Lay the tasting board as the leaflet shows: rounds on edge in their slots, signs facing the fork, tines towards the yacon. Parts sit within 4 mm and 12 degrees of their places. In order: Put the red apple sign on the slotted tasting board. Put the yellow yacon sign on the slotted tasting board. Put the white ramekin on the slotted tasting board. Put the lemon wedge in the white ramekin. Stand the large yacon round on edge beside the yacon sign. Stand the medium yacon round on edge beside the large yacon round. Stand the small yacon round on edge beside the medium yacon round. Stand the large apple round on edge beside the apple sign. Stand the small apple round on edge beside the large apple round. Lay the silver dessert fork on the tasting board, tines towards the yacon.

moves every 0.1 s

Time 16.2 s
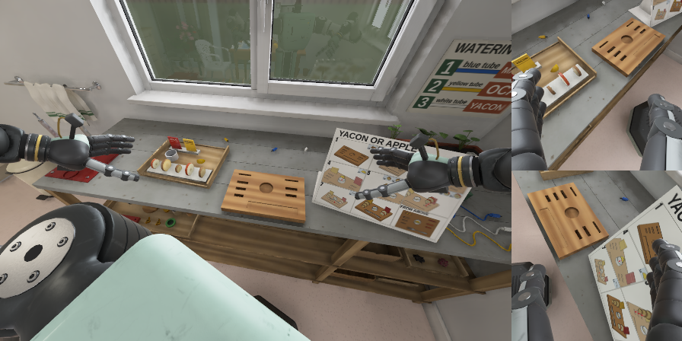C547 R579585327448566555558480579126t500425645i523574647m500574647r477574647e638567224 L411582339566560544552504415126t500576645i523426647m500426647r477426647e372561234 E531546

R500499499 L500499499
R500498499 L500498499
R500495499e500496500 L500495498e500496500
R500490498e500491500 L500490498e500491500
R500486498e500486499 L500486499e500486500
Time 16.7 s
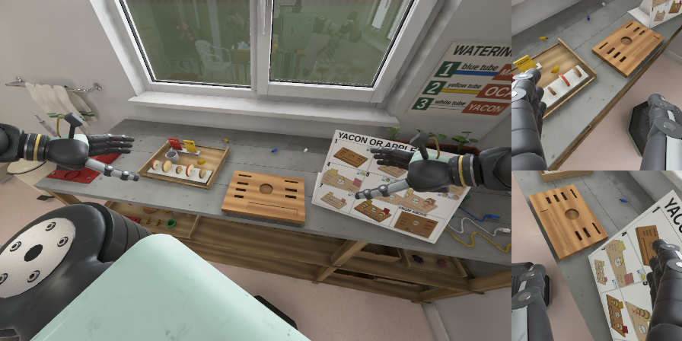C547 R579584327448566555558480579126t500425645i523574647m500574647r477574647e638568224 L411581338566561544552504415126t500576645i523426647m500426647r477426647e372561234 E531546

R500483499e500483500 L500482499e500483500
R500478499e500481501 L501478499e500481501
R500476499e500480502 L501476498e500480501
R501478499e500481501 L500478498e500481501
R501481498e500482500 L500481499e500482501
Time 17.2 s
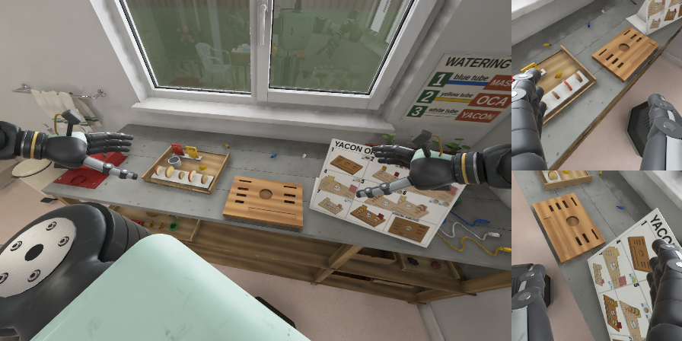C547 R579583327448565555558480579126t500425645i523574647m500574647r477574647e638567225 L411580338566561544552504415126t500576645i523426647m500426647r477426647e372561234 E531546

R500481498e500482500 L500481499e500482501
R500480499e500481500 L500480499e500481500
R500483499e500483500 L500482499e500483500
R500483498e500484500 L500483498e500484500
R500484498e500484500 L500484498e500484500
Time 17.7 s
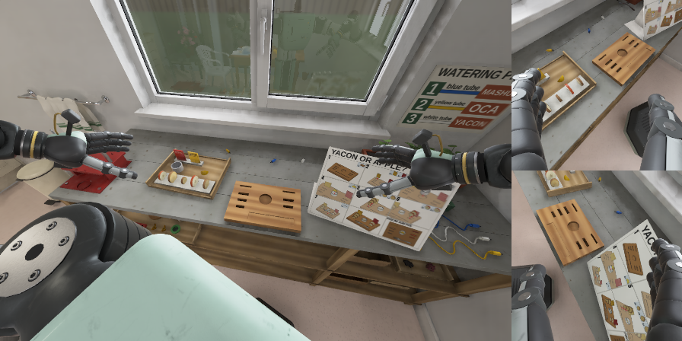C547 R579582327448566555558480579126t500425645i523574647m500574647r477574647e638567224 L411579338566561544552504415126t500576645i523426647m500426647r477426647e372561234 E531546

R500483499e500484500 L500483498e500484500
R500484499e500485500 L501483499e500485501
R500483499e500485500 L501484499e500485501
R500484498e500485500 L500484499e501484501
R500481498e500482500 L500481498e500482500
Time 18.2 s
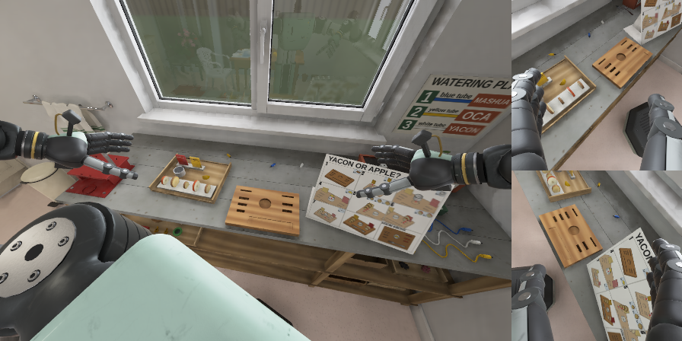C547 R579583327448566555558480579126t500425645i523574647m500574647r477574647e638567224 L411580339566561544552504415126t500576645i523426647m500426647r477426647e372561234 E531546

R500482498e500482500 L500481498e500482500
R500482499e500483500 L500482498e500482500
R501481499e500482500 L500481499e500482501
R501481499e500481500 L500481499e500482501
R500480498e500481500 L500480499e500481501
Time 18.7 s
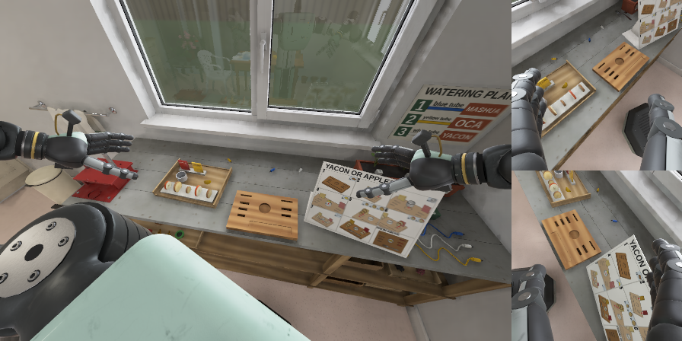C547 R579583327448566555558480579126t500425645i523574647m500574647r477574647e638567224 L411580339566561544552504415126t500576645i523426647m500426647r477426647e372561234 E531546

R500480498e500481500 L500480498e500481500
R500480498e500481500 L500479498e500481500
R500482499e500483500 L501481498e500482500
R500482499e500483500 L501483499e500483500
R500483499e500484500 L500484499e500484501
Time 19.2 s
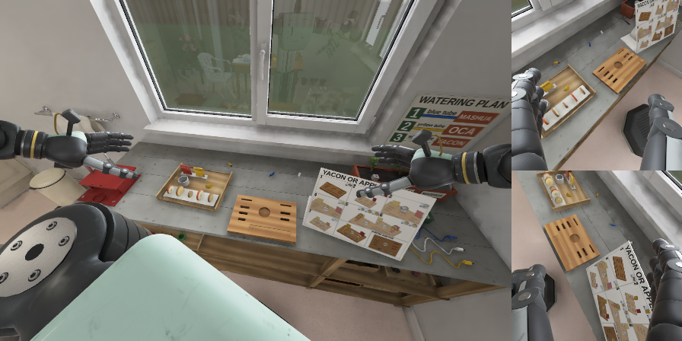C547 R579582327448566555558480579126t500425645i523574647m500574647r477574647e638566225 L411579339566561544552504415126t500576645i523426647m500426647r477426647e372560234 E531546

R500483498e500484500 L500483498e500484501
R500482498e500483500 L500481498e500482500
R500483498e500484500 L500482498e500483500
R501483498e500484500 L500483498e500484501
R500482499e500482500 L500482499e500483501
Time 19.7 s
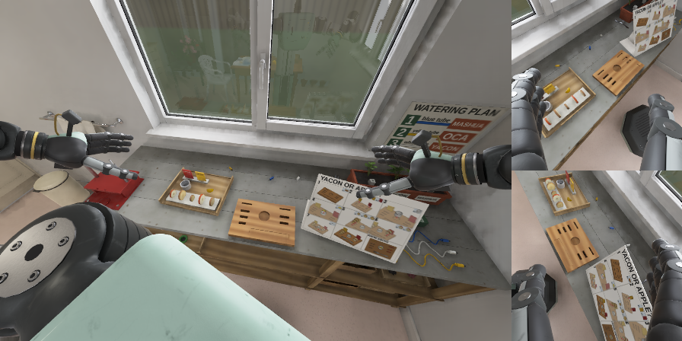C547 R579583327448566555558480579126t500425645i523574647m500574647r477574647e638567224 L411580338566561544552504415126t500576645i523426647m500426647r477426647e372561234 E531546

R500482499e500482500 L500482499e500482501
R500486498e500484499 L500485498e500483499
R500490498e500488498 L501490498e501487499
R501495498 L501495498
hold
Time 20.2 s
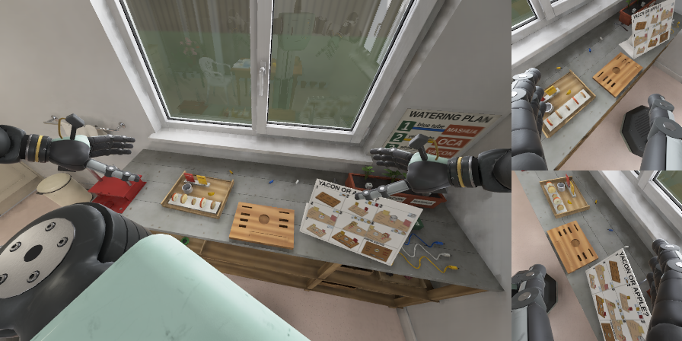C547 R579585327448566555558480579126t500425645i523574647m500574647r477574647e638567224 L411582338567560544552504415126t500576645i523426647m500426647r477426647e372561234 E531546

R500499499
hold
hold
hold
B499503499
B497509495
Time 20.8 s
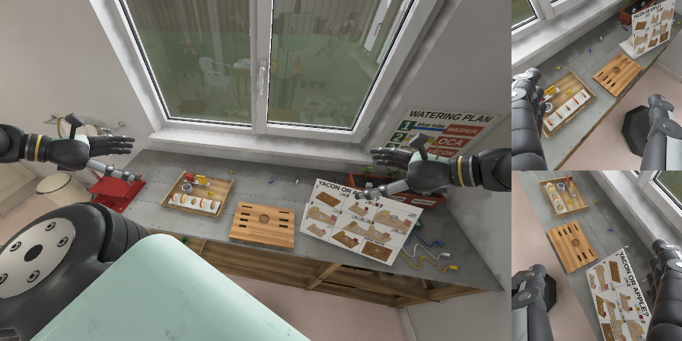C547 R578585327448565555558480579126t500425645i523574647m500574647r477574647e637567224 L411581338566561544552504415126t500576645i523426647m500426647r477426647e371561234 E531546

B495518489
L496500500 B493528484
B490537479
B488544475
B486551472
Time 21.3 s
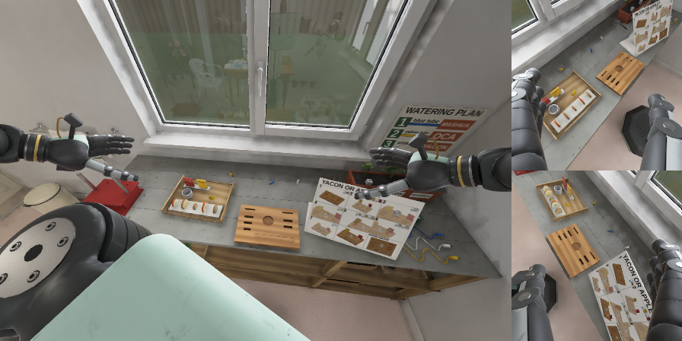C547 R578585327448565555558480579126t500425645i523574647m500574647r477574647e637567224 L410581339566561544552505415126t500576645i523426647m500426647r477426647e371561234 E531546

B485556469
B485560466
B485561465
B484563465
B484563465
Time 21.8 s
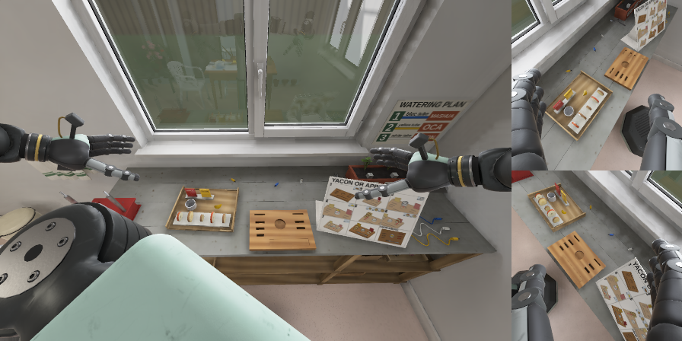C547 R579584327448566555558480579126t500425645i523574647m500574647r477574647e638567224 L411581339566561544552504415126t500576645i523426647m500426647r477426647e372561234 E531546

B484561466
B485557468
B486554470
B488549472
B489540477
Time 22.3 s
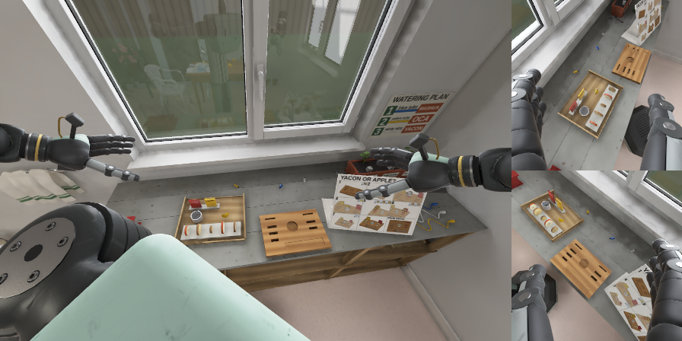C547 R579584327448566555558480579126t500425645i523574647m500574647r477574647e639567224 L411582339567560544552504415126t500576645i523426647m500426647r477426647e373561234 E531546

B491533481
B493524486
B496515492
hold
hold
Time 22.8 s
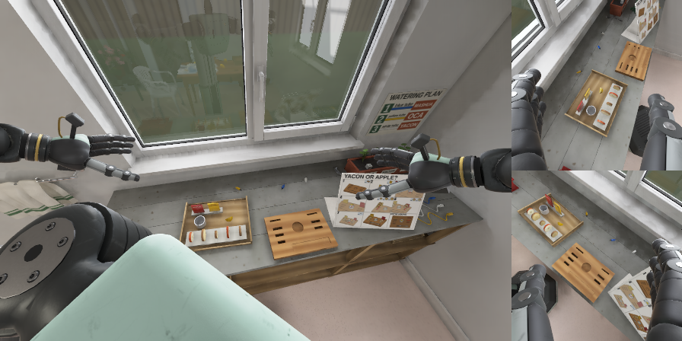C547 R579584327448566555558480579126t500425645i523574647m500574647r477574647e639567223 L412582338567560544552504415126t500576645i523426647m500426647r477426647e373561233 E531546

hold
hold
hold
hold
R507499489 L495492508501503504500t500496500i500504500m500504500r500504500
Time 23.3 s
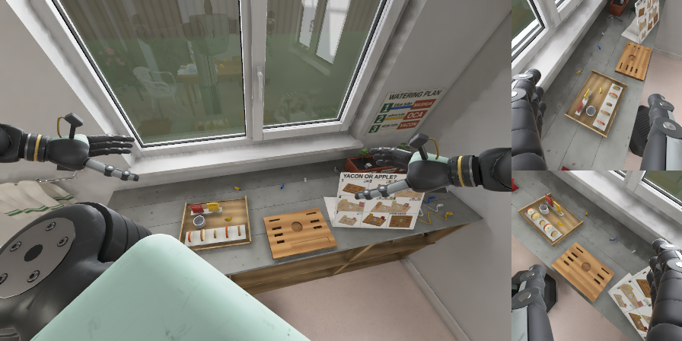C547 R578584327448566555558480579126t500425645i523574647m500574647r477574647e638567224 L411581339566561544552504415126t500576645i523426647m500426647r477426647e372561234 E531546

R518499479 L494484518502505509500t500493500i500507500m500507500r500507500
R526500472 L498479528502508513500t500490500i500510500m500510500r500510500e490458537
R529500468 L503478536503511514500t500490500i500510500m500510500r500510500e494448545
R530499467 L511484543503513512500t500491500i500510500m500510500r500510500
R528499468 L518491545502514510500t500492500i500510500m500510500r500510500
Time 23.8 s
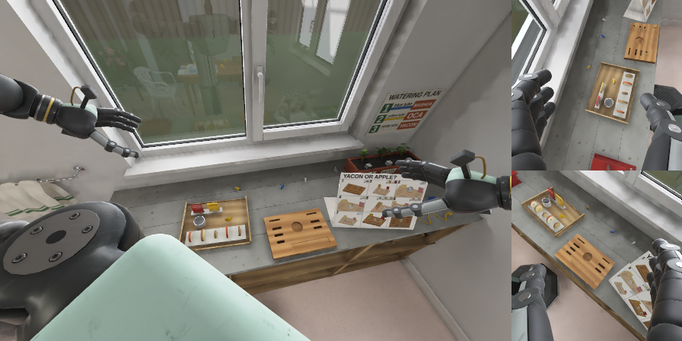C547 R592585313448565555559480578126t500425645i523574647m500574647r477574647e641566206 L411573356560572535534517408106t500563645i523439647m500439647r477439647e368540256 E531546

R523500472 L523500545501515508500t500494500i500511500m500511500r500511500e507471561
R518499478 L527509543501514505500t500494500i500511500m500511500r500511500e511480559
R510499487 L529519538500513502500t500493500i500511500m500511500r500511500
L530525534499512501500t500492499i500511500m500511500r500511500
L527531529499510499500t500492499i500511500m500511500r500511500
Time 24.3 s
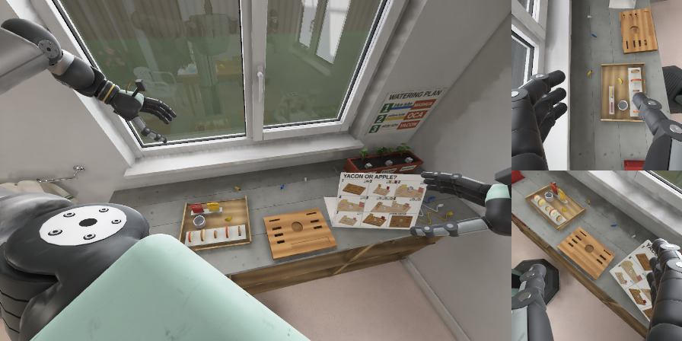C547 R600584304448566555558480579126t500425645i523574647m500574647r477574647e641564195 L426580378561577519507518402081t500554646i523455647m500455647r477455647e373533289 E531546

L525537525499509497500t500491500i500512500m500512500r500512500e513518541
L522541519498508496500t500491500i500512500m500512500r500512500e513517535
R500499497 L519544514497506496500t500490500i500512500m500512500r500512500
L515547510498504495500t500490500i500512500m500512500r500512500
L511549507498503495500t500490500i500512500m500512500r500512500
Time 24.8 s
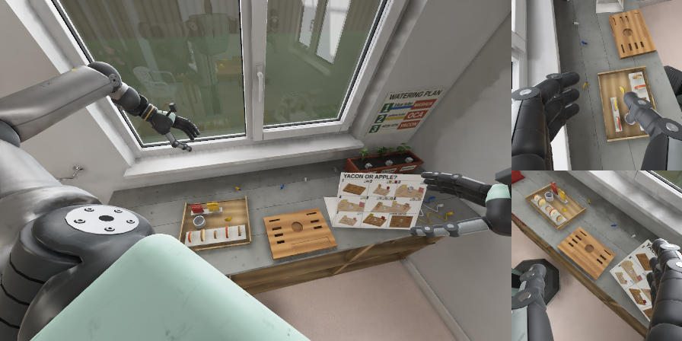C547 R600584303448566555558480579126t500425645i523574647m500574647r477574647e641564194 L438605388568573506494513401052t500542645i523473647m500473647r477473647e379544307 E531546

L505550503497501495500t500489500i500506500m500506500r500506500
L501553500497500495500t500488500i500505500m500505500r500505500
L497551496497499496500t500488500
L494551493497498496500t500487500
L490550491498496496500t500493498i500505499m500505499r500505499
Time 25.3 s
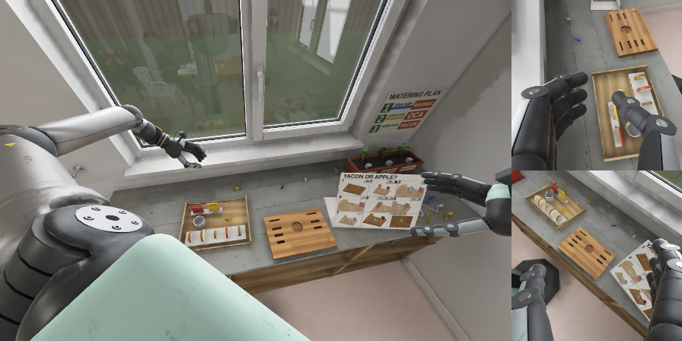C547 R600584303448566555558480579126t500425645i523574647m500574647r477574647e641564194 L438634388575566501495507400028t500527645i523481647m500481647r477481647e383555312 E531546

L487548489498496497500t500499500i500501500m500501500r500501500
L484547486498496498500t500498500
L483548485498495498500t500497500i500498500m500498500r500498500
L480545484498494499500t500497500
L479543482499494499500
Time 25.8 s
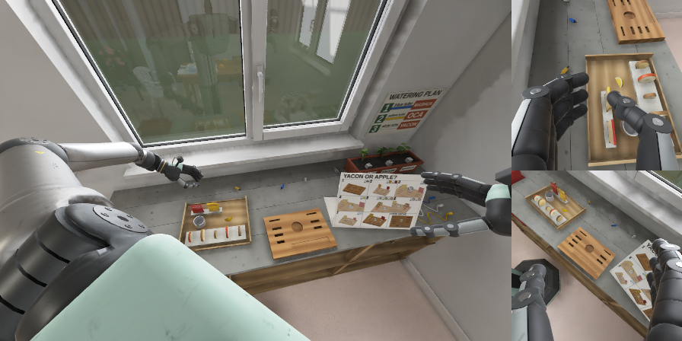C547 R600584303448566555558480579126t500425645i523574647m500574647r477574647e641564194 L429661381577563505504502400023t500522645i523481647m500481647r477481647e383562312 E531546

L477541481499495500500
L477540480499495500500
L479535482499495500500
L482528485499496501500
L489515491500497501500
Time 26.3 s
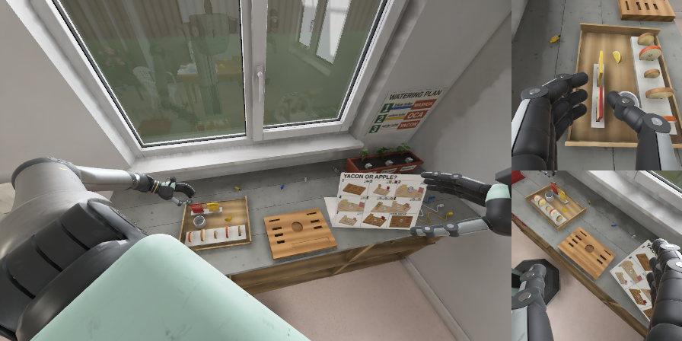C547 R600584304448566555558480579126t500425645i523574647m500574647r477574647e641564194 L417682372577563510513500401022t500521645i523481647m500481647r477481647e384574310 E531546

L497504496
hold
hold
hold
hold
R500499497 L501498498
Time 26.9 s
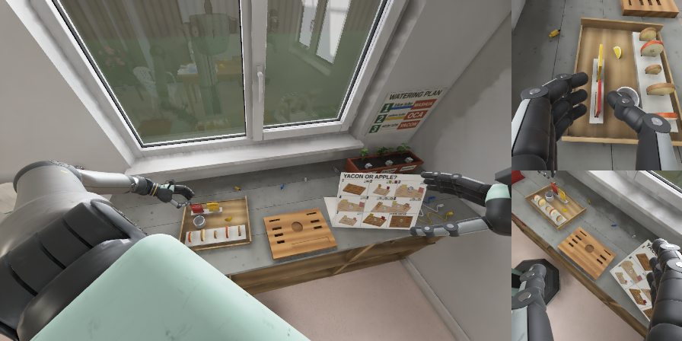C547 R600584304448566555558480579126t500425645i523574647m500574647r477574647e641564194 L416683371577563511514500401022t500521645i523481647m500481647r477481647e384574309 E531546

R500499496
L500498498
L500498498
hold
hold
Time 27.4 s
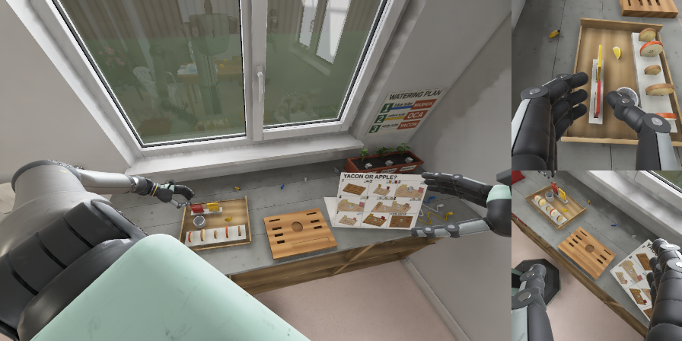C547 R600584303448566555558480579126t500425645i523574647m500574647r477574647e641563194 L416683371577563511514500401022t500521645i523481647m500481647r477481647e384574309 E531546

L504512496
L507526494500499499500
L506535495
L501537498500499500500
L500531499
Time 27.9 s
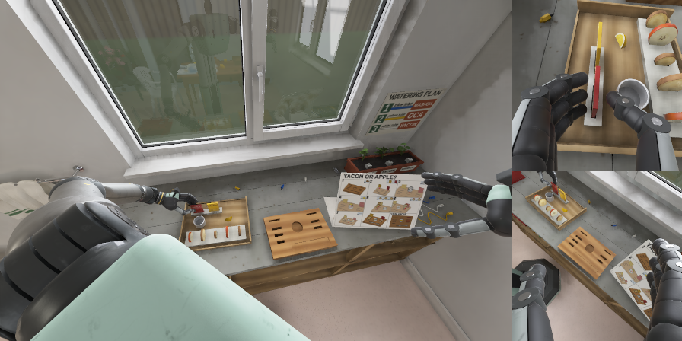C547 R600584303448566555558480579126t500425645i523574647m500574647r477574647e641563194 L418699369577563511515499401022t500521645i523481647m500481647r477481647e390588309 E531546

L500522499
L500510499
L501502499
L500499499
Lt500498500i500502500m500502500r500502500
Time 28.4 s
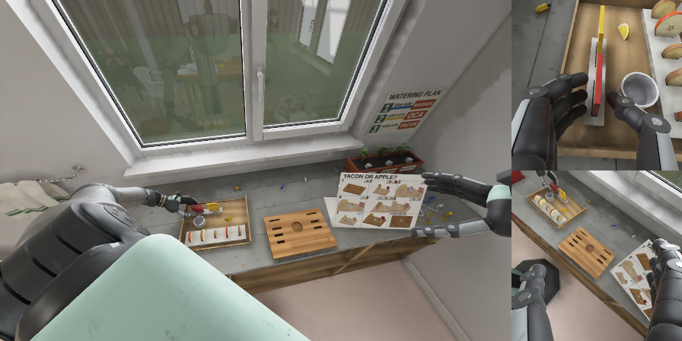C547 R600584303448566555558480579126t500425645i523574647m500574647r477574647e641563194 L418703369577563511515500401022t500521645i523481647m500481647r477481647e395595310 E531546

Lt500495500i500505500m500505500r500505500
hold
Lt500495500i500505500m500505500r500505500
Lt500495500i500505500m500505500r500505500
Lt500495500i500505500m500505500r500505500
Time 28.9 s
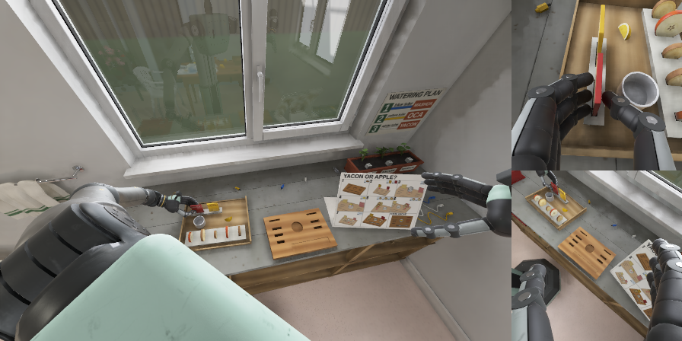C547 R600584303448566555558480579126t500425645i523574647m500574647r477574647e641563194 L418703369577563511515500401009t500515645i523488647m500488647r477488647e395595310 E531546

Lt500495500i500505500m500505500r500505500
Lt500495500i500505500m500505500r500505500
Lt500495500i500505500m500505500r500505500
Lt500499500i500501500m500501500r500501500
Lt500496498i500502499m500502499r500502499
Lt500493496i500503498m500503498r500503498
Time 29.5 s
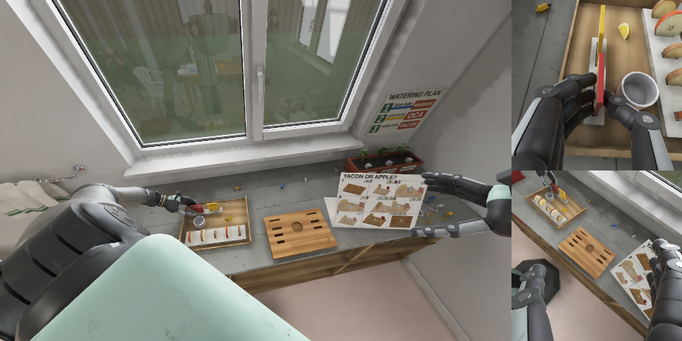C547 R600584303448566555558480579126t500425645i523574647m500574647r477574647e641563194 L418703369577563511515500401003t500512646i523491647m500491647r477491647e395595310 E531546

hold
Lt500492497i500504498m500505498r500505498
hold
hold
L501484498
L502468498
